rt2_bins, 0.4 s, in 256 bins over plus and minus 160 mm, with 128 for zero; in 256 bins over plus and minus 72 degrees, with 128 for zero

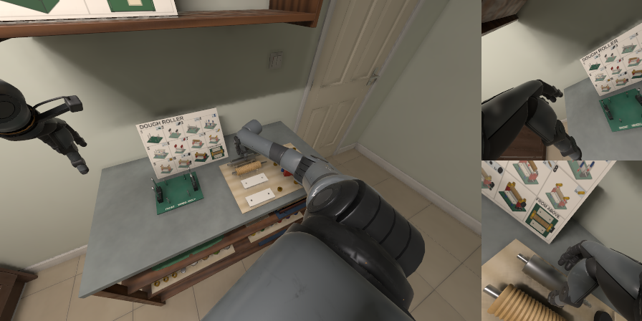R 610 -508 73, -20 6 -98, 94 -28 -21, 55, tips 17 11 124, 27 82 125, 6 82 125, -13 40 67. L 604 58 430, 0 0 -100, -100 0 0, 96, tips 17 13 122, 29 -106 123, 6 -107 125, -18 -107 121. Base. Head -41 45. Camera 112 -54 713, 53 -46 -71, -66 -75 0

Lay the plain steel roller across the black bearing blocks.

0 128 128 126 128 128 128 108 128 128 128 128 128 128 128 128 128 128 128 128 128 128 128 128 128 128 0 128 128 128 128 128 128 128 128 128 128 128 128 128 128 128 128 128
